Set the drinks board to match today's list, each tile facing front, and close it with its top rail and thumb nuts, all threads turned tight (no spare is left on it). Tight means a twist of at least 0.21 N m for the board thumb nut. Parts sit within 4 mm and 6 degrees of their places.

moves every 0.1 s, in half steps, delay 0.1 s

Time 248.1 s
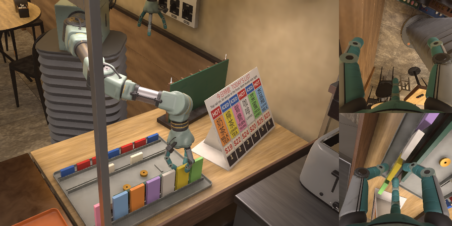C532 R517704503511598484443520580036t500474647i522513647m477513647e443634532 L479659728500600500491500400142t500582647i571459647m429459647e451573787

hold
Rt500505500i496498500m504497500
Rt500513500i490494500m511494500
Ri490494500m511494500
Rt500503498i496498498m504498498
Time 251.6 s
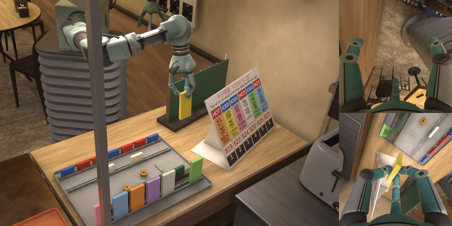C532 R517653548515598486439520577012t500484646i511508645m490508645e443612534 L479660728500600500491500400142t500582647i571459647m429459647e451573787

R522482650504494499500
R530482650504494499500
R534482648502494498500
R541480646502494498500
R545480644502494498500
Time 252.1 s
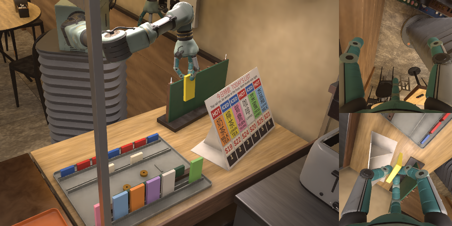C532 R522650576516598489436519575012t500484646i511508645m490508645e457608543 L479660728500600500491500400142t500582647i571459647m429459647e451573787

R547480643502494498500
R549480643502494498500
R550482641502494498500
R550482641504494499500
R550482641
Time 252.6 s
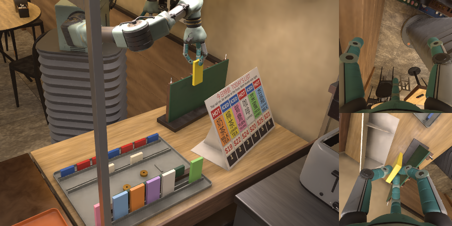C532 R533647603517598490434518572012t500484646i511508645m490508645e474605560 L479660729500600500491500400142t500582647i571459647m429459647e451573787

R550480641502496498500
R550480641502496498500
R550480641
R550480641502496498500
R548482639
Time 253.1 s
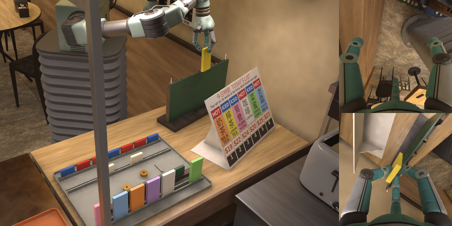C532 R543644630517598493432517571012t500484646i511508645m490508645e487601584 L479660729500600500491500400142t500582647i571459647m429459647e451573787

R545490632
R541500619
R531516589
R519530554
R508528526
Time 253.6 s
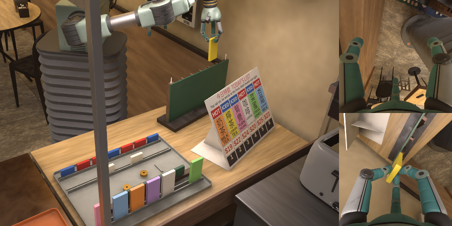C532 R553643655517598493431517570012t500484646i511508645m490508645e492600612 L479660729500600500491500400142t500582647i571459647m429459647e451573787

R501518506
hold
R496500499500500498500
hold
hold
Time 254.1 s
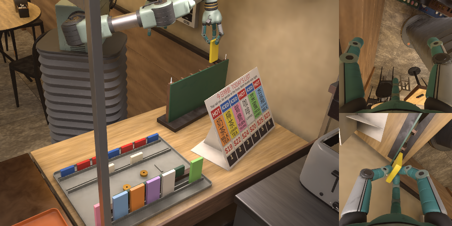C532 R554647658518598493431517570012t500484646i511508645m490508645e493602615 L479660729500600500491500400142t500582647i571459647m429459647e451573787

R492504497
R491510492500502498500e505518493
R492520490
R494526491
R494522491
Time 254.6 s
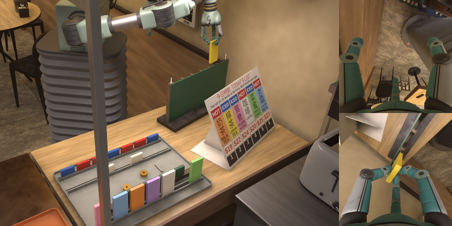C532 R554648658519598493431518571012t500484646i511508645m490508645e493604613 L479660729500600500491500400142t500582647i571459647m429459647e451573787

R493514493
R493506493
R496502491
R499504494498500502500
R503510496497500506500
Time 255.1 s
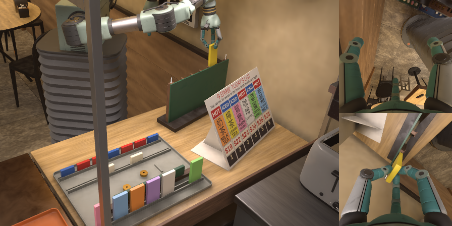C532 R553652657519598493432518571012t500484646i511508645m490508645e494607611 L479660729500600500491500400142t500582647i571459647m429459647e451573787

R506518503492500509500
R509526508492500511500
R507540507492500509500
R503552505497500508500
R500564500
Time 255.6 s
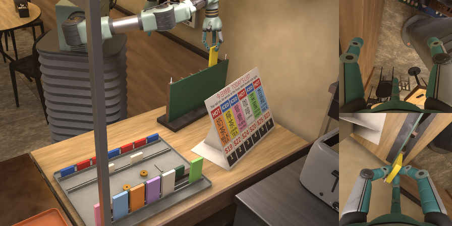C532 R555656658514599489431517570012t500484646i511508645m490508645e494608618 L479660729500600500491500400142t500582647i571459647m429459647e451573787

R498570498
R497572495
R496570497
R496550497
R496528499
